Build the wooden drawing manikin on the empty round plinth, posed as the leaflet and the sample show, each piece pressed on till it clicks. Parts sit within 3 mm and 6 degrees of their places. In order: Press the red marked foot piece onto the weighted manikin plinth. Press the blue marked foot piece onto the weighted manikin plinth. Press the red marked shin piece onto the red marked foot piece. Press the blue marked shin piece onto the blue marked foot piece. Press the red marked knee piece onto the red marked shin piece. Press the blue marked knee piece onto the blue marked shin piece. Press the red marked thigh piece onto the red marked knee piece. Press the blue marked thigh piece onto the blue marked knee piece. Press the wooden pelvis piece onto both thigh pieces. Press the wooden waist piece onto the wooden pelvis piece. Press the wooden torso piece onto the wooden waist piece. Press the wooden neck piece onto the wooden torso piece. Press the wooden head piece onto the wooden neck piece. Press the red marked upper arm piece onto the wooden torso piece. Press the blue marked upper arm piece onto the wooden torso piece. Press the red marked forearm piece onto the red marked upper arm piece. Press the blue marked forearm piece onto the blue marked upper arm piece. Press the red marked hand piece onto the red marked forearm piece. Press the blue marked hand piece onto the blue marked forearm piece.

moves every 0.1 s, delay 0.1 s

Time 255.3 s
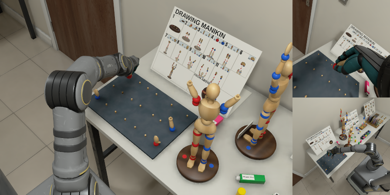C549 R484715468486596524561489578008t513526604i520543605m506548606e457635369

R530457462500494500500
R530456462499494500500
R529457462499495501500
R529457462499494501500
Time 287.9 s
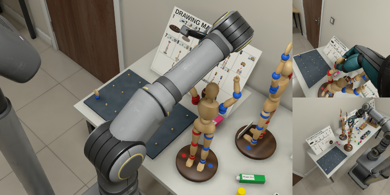C549 R528643412466593514538500593000t513531604i513548605m505537555e483627330

hold
R501502499501501499500
R501504499501503497500
R500505498502504497500
R500505499
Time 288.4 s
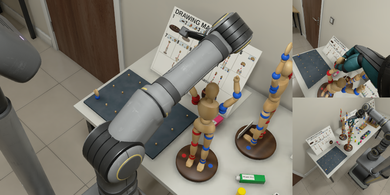C549 R529644412468593516540498592000t513531604i513548605m505537555e480627329

R501505499
R502506500
R502506500
R501507500
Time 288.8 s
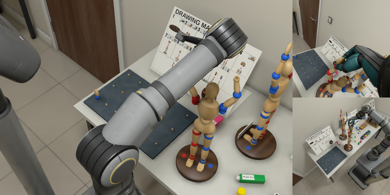C549 R528646411469594517541497591000t513531605i513548605m505537555e479627328

R502499500
R502499501
hold
hold
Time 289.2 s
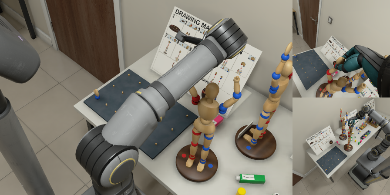C549 R529646411469594517541497591000t514530605i513548605m505537555e480627329

hold
hold
R501496500
R501493500
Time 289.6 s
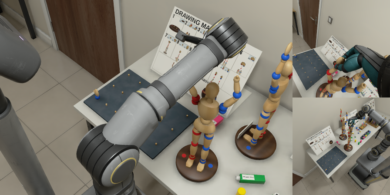C549 R528645411469594517541497591000t514530605i513548605m505537555e480627329

R501493500
hold
hold
hold
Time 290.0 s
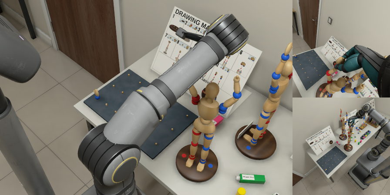C549 R528644411469594517541497591000t514531605i513548605m505537555e480627329

hold
R502502500499500500500
R503504501498500501500
R503505501
R502505501
R502506500
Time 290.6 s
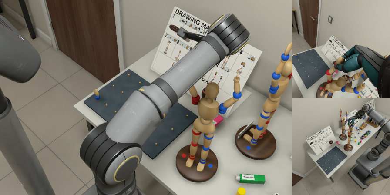C549 R529645412468594515541499591000t514531605i513548605m505537555e481627329

R501506500
R501506500
R501505500
hold
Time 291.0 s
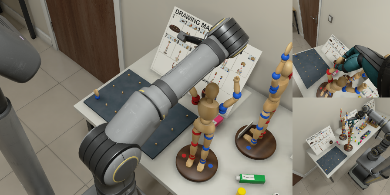C549 R529647412468594515541499591000t514531605i513548605m505537555e480627329

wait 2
R502502500
R502504500
R502506500
R502506500t499508498i501494498
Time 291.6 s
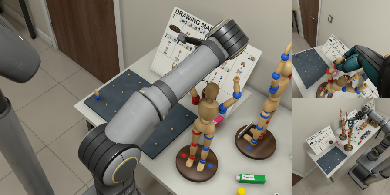C549 R529648412469594516541499591000t514530605i513548605m505537555e480627329

R502506500
R502507500
hold
hold
hold
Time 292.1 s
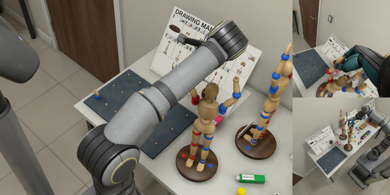C549 R529648411469594516541498591000t514531605i514548605m505537555e480627329

hold
R502507501
hold
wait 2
Rt497507498i501493498
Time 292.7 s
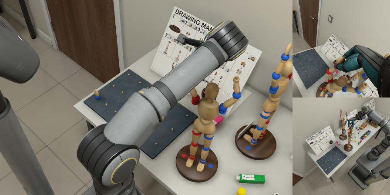C549 R529648411469594516541498591000t514531605i514548605m505537555e480627329

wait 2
R502501501t498504499i500497499
Rt500501500i499500500
Rt500499500i500501500
R502500500t500498500i500502500
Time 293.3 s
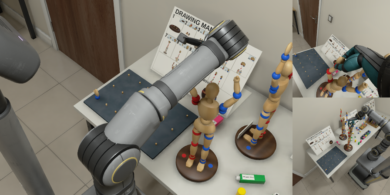C549 R529648412468594516541499591000t514530605i513549605m505537555e480627329

R505491498t500498500i500502500
R509479496t500501500i500499500
R513462495t500495500i500505500
R513454496500501500500t499492499i499508500m500500504
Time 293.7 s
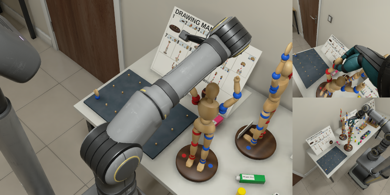C549 R531643411468594515541499591003t514528605i513550605m505537555e483627331

R500467507500502500500i499507500
R483489519500503500500t499496499m500500503
R469515527500503500500t499499500m500500502
R464532529500504500500m500500502
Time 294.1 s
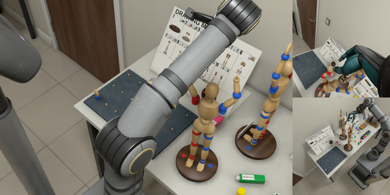C549 R529634414469594516544499590013t513521604i513557605m505537558e485627333

R464543528500504500500
R464545528500504500500m500500502
R464546528500503500500m500500502
R463546528501503500500
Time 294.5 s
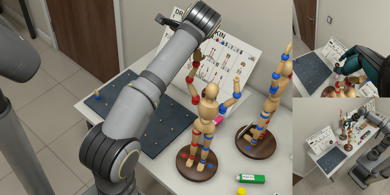C549 R516649425470594517548500588013t513521605i513558605m505537560e479627329

R464546528501504500500m500500502
R464545528500504500500m500500501
R464545528500504500500
R464545528500504500500
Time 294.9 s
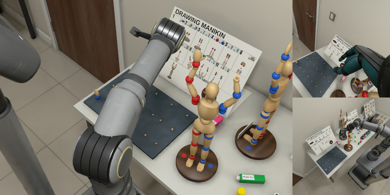C549 R502666435470594518552500585013t513521605i513558605m505536562e478627330

R464546527500505500500
R465546527500505500500
R465545528501505501500
R464544528501504501500
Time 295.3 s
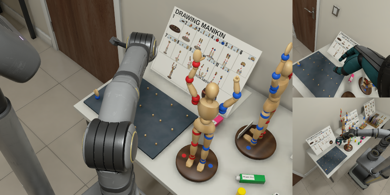C549 R489683446472594519557500582013t513521605i513558605m505536562e483628337

R463544529501504501500
R463545529501504500500
R464546529501504500500
R465546528501504500500
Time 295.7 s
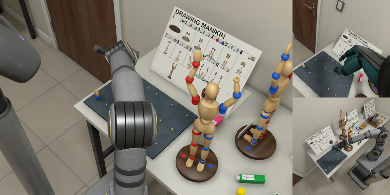C549 R475699456472594521561500579013t513521605i513558605m505536562e491632353

R466547528501505500500
R468548527500505500500
R470550526500504499500
R473552524501504499500
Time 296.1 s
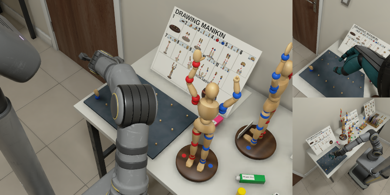C549 R461717466472594522564501576013t513521605i513558605m505536562e488642371

R475554522501504500500
R478555521501504500500e481541536
R482556519501504500500e482544532
R486554517
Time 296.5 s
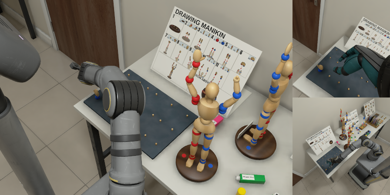C549 R451736474473594523568501574013t513521605i513558605m505536562e481656384

R490545513501502499500
R494533510501502499500
R498518506
hold
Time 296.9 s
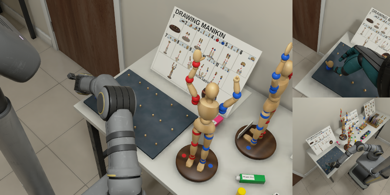C549 R447752479475594524569500572013t513521605i513558605m505536562e476667390

hold
hold
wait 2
R502499499
hold
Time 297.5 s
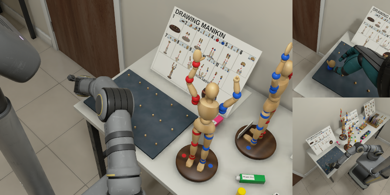C549 R447753479475594525570500572013t513521605i513558605m505536562e476668390

hold
hold
R500505503500499501500
R498511506501499502500
R496517508
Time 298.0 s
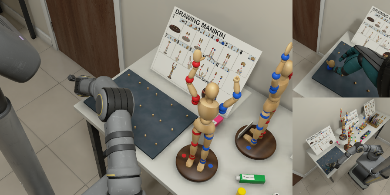C549 R447755480474593525569500572013t513521605i513558605m505536562e476669391

R495520507t500503500i500497500
R496518506501500501500t500504499i500497499
R497514504t500507498i501493498m500500498
R498507502t500501500i500499500m500501500
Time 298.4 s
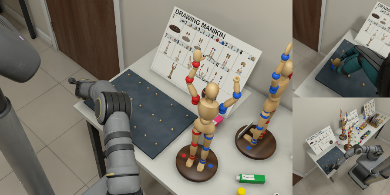C549 R445761483473593526569500572008t513525604i513554604m505536562e474676392

Rt500503500i500497500m500500499
Rt500503500i500497500m500500497
Rt500499501i500500501m500500501
Rt500502501i500498501
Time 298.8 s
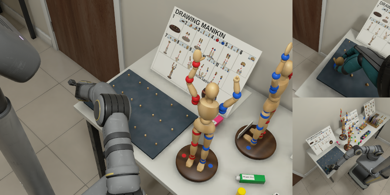C549 R445762483473593526569500572004t513528604i513551605m505537560e473677393

Rt500502501i500497501
Rt500505500i501495500
Rt500506500i501494500
Rt500502499i500497499
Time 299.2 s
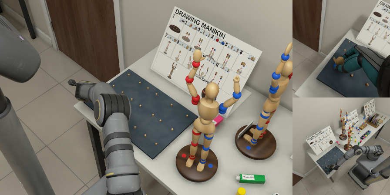C549 R445762483473593526569500572002t513529605i513550606m505537562e473676393

Rt500506498i500493498m500500499
Rt500508497i501492497m500500497
R501498500
R501488499m500500497
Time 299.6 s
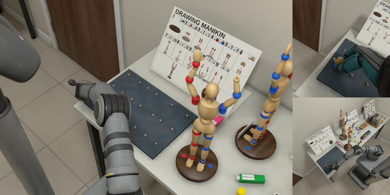C549 R445762483473593526569500572000t513530605i513548606m505537561e473676393

R501475500t501508498m500500497
R501458500500499500500
R501446500
R502438500500498500500m500500497
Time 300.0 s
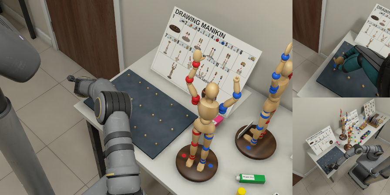C549 R445752483472593526569500573000t513530605i513548606m505537557e476669390

R501436499500498500500
R501435499500497500500e514473488
R501434499500497500500
R504434498500497500500
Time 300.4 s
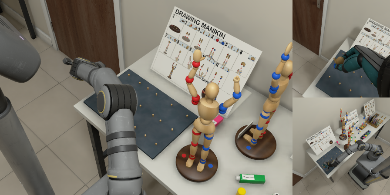C549 R445729483472593525567500574000t513530605i513548606m505537555e480658385

R507435496499497500500
R513437491499497500500
R519440486500497500500
R527445480500497500500
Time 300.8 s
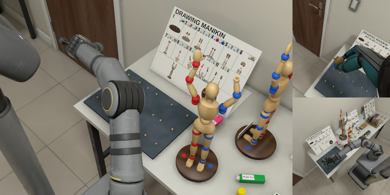C549 R448706481471593524564500577000t513530605i513548606m505537555e485648378

R533450476500497500500
R539456472499497500500
R543460469499497500500e521474458
R545464467499496500500
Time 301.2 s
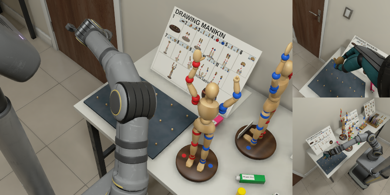C549 R461686470470593523561500580000t513530605i513548606m505537555e492638365

R546465467500496500500
R546465467500496500500
R547465466499497500500
R547466466499497501500
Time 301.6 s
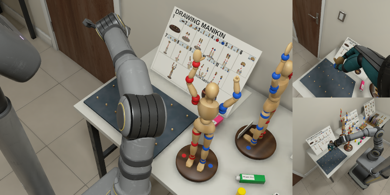C549 R476675460469593522557499582000t513530605i513548606m505537555e493630347

R547467466499496501500
R546466467499496500500
R546466467500496500500
R546465467500496500500
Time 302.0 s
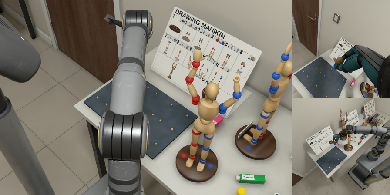C549 R492663447468593520553500585000t513530605i513548606m505537555e481628337

R546464466500496501500
R547464466500496500500
R547465466500497500500
R548465467500497500500
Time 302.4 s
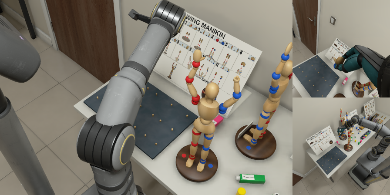C549 R508650435468593519549500587000t513530605i513548606m505537555e479627335

R548466467499497501500
R548466466499497501500
R547466466499497500500
R546466466500497500500
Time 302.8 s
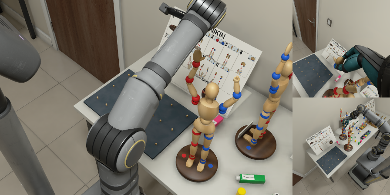C549 R524637423466593517546500589000t513530605i513548606m505537555e487627336

R546467467500497500500
R547469466500497501500
R548474466500497501500
R546494467500497500500
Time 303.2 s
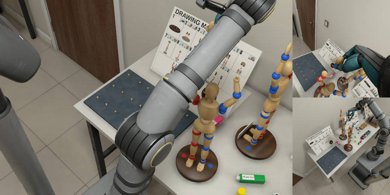C549 R541625410466593516542500591000t513530605i513548606m505537555e503630338

R541516471499497500500t502508498
R528537480
R515548489500498500500
R505546495500499500500
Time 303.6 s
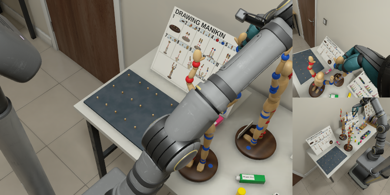C549 R554632401465593514539500592000t514530605i513548606m505537555e504630335

R501536498
R501520499
hold
R501501500
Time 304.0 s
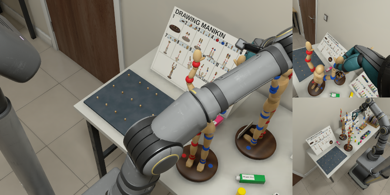C549 R554644400465593514538500592000t514531605i513548606m505537555e499629334

hold
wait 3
R500500501
hold
hold
